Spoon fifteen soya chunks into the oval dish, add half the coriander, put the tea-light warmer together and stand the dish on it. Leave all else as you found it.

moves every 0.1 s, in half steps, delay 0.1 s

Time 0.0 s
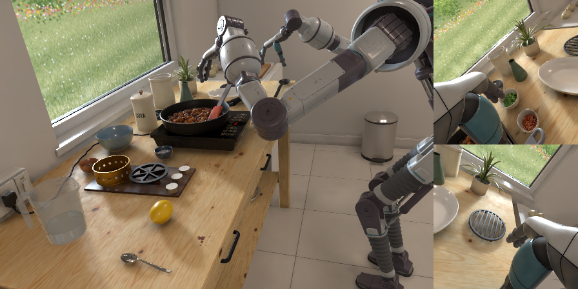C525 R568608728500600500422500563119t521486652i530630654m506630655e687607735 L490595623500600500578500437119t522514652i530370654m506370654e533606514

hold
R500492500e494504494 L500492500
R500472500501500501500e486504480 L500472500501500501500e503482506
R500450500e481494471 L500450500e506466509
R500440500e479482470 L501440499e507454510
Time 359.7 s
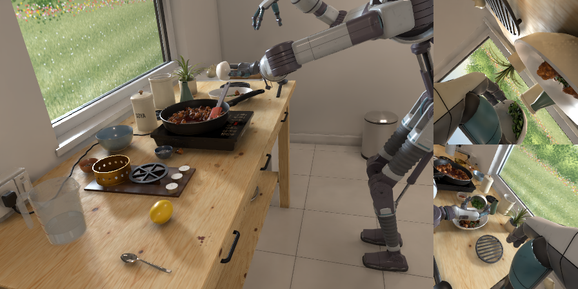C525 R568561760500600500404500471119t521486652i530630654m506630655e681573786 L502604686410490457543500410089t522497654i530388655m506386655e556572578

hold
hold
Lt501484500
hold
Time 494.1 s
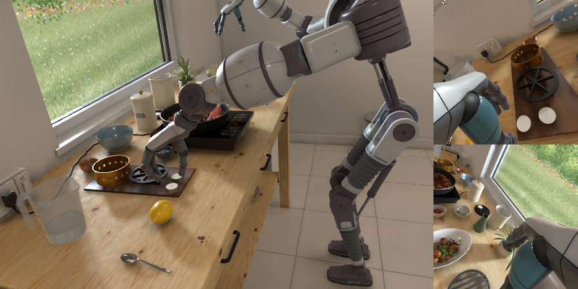C525 R514561741500600500404500471119t521486652i530630654m506630655e626573767 L452623472501600500600499503050t521477653i530407655m506406654e581529440

hold
hold
hold
hold
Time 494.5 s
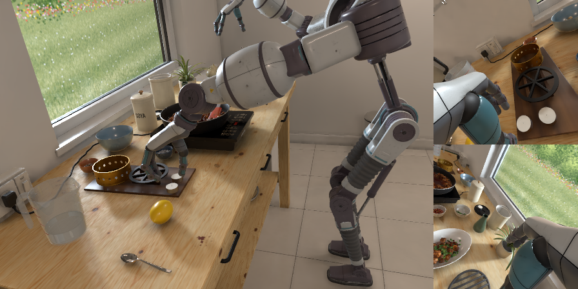C525 R514561741500600500404500471119t521486652i530630654m506630655e626573767 L452623472501600500600499503050t521477653i530407655m506406654e581529440

hold
hold
hold
hold
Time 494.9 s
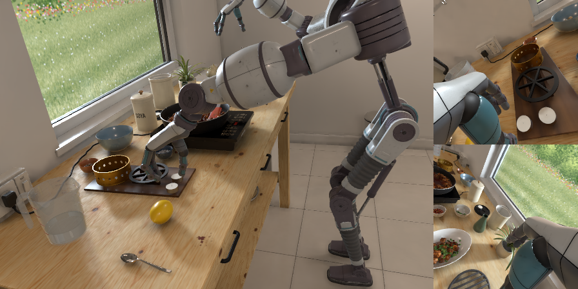C525 R514561741500600500404500471119t521486652i530630654m506630655e626573767 L452623472501600500600499503050t521477653i530407655m506406654e581529440

hold
hold
hold
hold
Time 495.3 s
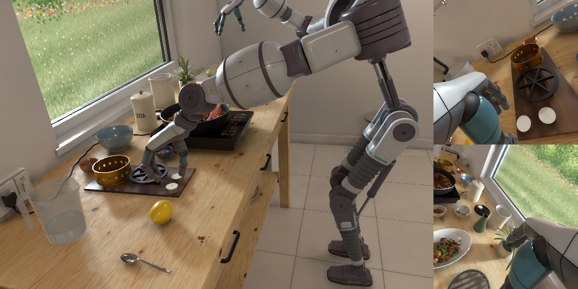C525 R514561741500600500404500471119t521486652i530630654m506630655e626573767 L452623472501600500600499503050t521477653i530407655m506406654e581529440

hold
hold
hold
hold
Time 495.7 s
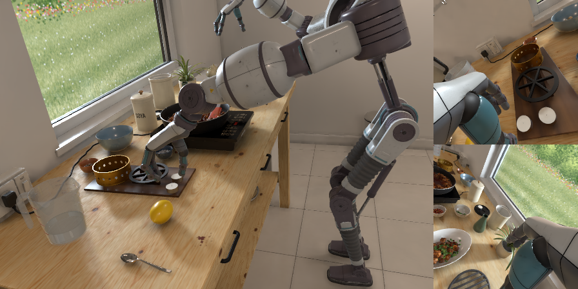C525 R514561741500600500404500471119t521486652i530630654m506630655e626573767 L452623472501600500600499503050t521477653i530407655m506406654e581529440

hold
hold
hold
hold
